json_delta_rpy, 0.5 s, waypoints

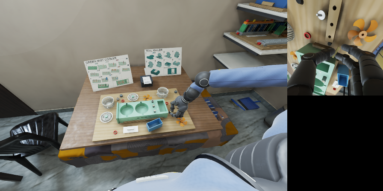R 534 -399 878, 21 19 -96, -98 1 -21, 8, tips 0 -11 174, 15 28 178, -15 11 176. Base. Head -18 47. Camera 130 -33 1597, 65 -20 -73, -30 -95 0

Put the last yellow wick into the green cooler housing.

{"arm": {"position": {"x": -35.5, "y": 13.4, "z": -2.0}, "rotation": {"roll": -6.7, "pitch": 6.8, "yaw": -33.0}, "grip": 0.00, "thumb": {"thumb_x": 0.0, "thumb_y": 2.3, "thumb_z": -1.0}, "index": {"index_x": 0.0, "index_y": 0.4, "index_z": 0.1}, "middle": {"middle_x": 0.0, "middle_y": -4.9, "middle_z": -2.1}}}
